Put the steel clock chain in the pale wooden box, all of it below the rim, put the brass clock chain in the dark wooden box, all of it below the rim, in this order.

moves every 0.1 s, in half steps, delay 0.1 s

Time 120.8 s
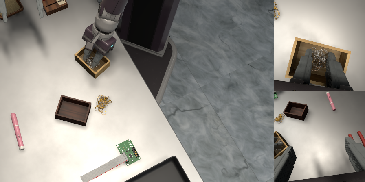C567 R446802428512574433402497479094e457693474 L499847416477593471422500563028e536727442

hold
L501482502
L503462501
L503438501500504500500
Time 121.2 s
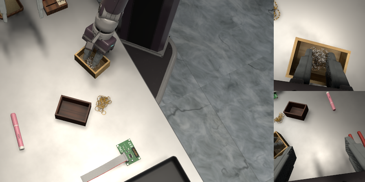C567 R446802428512574433402497479094e457693474 L499845416477593471422500563028e536726442

L503422498502508499508
L508432483502512499500
L510454465502516499510
L512472452503522501500
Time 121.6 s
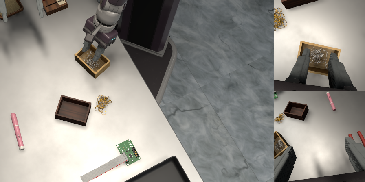C567 R446802428512574433402497479094e457693474 L499830413475593474427499568046e540711439

L512480449504528502509
L515488450502530503500
L516494451500530507509
L519498452498530511500e550528482
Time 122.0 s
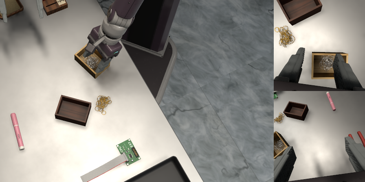C567 R446802427512574433402497479094e457693474 L501827404469593481440496580055e548712434

L519502452495530515510
L515506450492530517500
L515512450490530518509e520526458
L517518449487530520500
